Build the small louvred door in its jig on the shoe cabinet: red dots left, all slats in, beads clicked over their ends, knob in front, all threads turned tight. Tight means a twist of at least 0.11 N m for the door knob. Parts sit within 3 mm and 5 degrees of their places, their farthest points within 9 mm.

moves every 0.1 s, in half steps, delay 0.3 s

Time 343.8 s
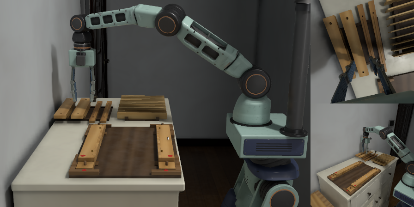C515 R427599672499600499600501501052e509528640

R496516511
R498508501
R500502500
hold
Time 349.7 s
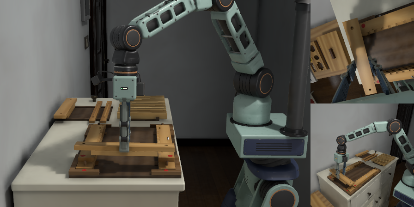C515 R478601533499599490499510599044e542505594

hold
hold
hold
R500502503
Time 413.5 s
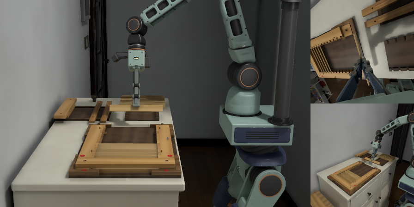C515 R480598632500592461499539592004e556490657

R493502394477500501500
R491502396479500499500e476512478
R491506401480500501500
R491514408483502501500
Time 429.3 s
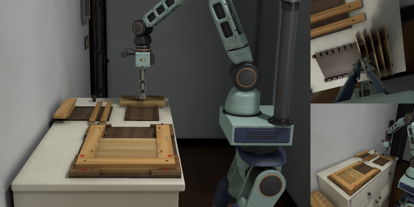C515 R485606706499600500499500600013e549493665

hold
R499500498
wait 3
R500506500
R500512500
R500520500
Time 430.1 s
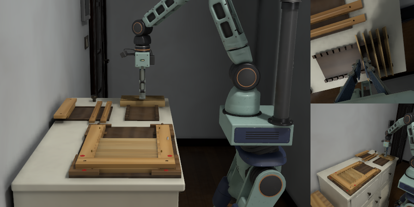C515 R484606705499600500499500600013e548493665

R500522500
R500518500
R500512500
R502508499
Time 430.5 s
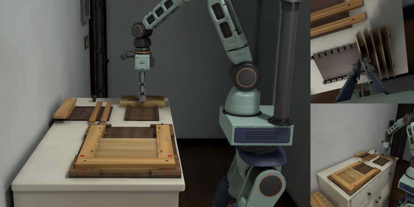C515 R484610705499600500499500600013e546494665

hold
R500500500
R500498500500500500487
hold
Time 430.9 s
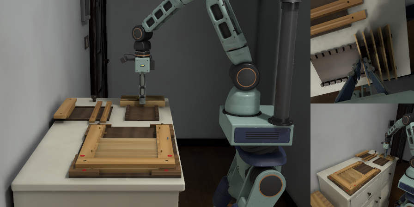C515 R484612705499600500499500600013e546494665

hold
hold
hold
hold
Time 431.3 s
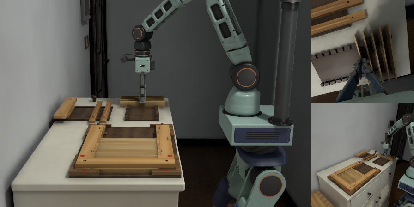C515 R484611705499600500499500600004e546494665

hold
hold
R500490500
R500476500
R499454496498500501500
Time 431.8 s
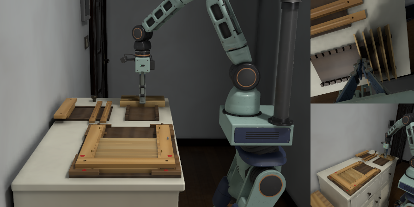C515 R484611705499600500499500600004e546494665

R498442486497500500500
R498446463492500499500
R494460437487500500500
R494480414484500500500
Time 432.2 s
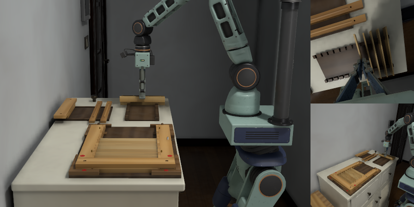C515 R484603704499600499499501600004e551492664

R492494397480500498500
R490502391479500499500
R490504394477500501500
R491502393477500501500
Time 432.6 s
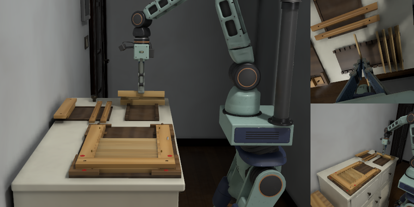C515 R483597686499599487499513599004e555490662

R491500393479500499500
R491502393479500499500
R491502393476500499500
R491502396477500501500
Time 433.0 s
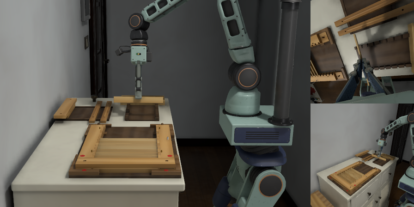C515 R481597663499596472499528596004e556490660

R491502393477500501500
R490500391479500499500
R490500394479500499500
R491502396477500501500
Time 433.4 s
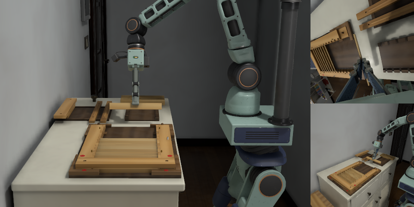C515 R479598639500590457499543590004e554491658

R493502394477500501500e481508480
R492506400480500501500
R491514408484502500500
R495522429488502502500
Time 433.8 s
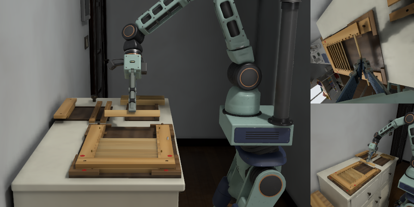C515 R478598615501582443499557582004e550492655

R498526447493500501500
R498522470
R499516483498500501500
R499508493
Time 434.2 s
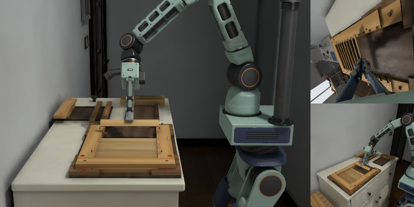C515 R477602598501577436499564577004e544495651

hold
hold
R500504500500502503500
R500508497498504504500
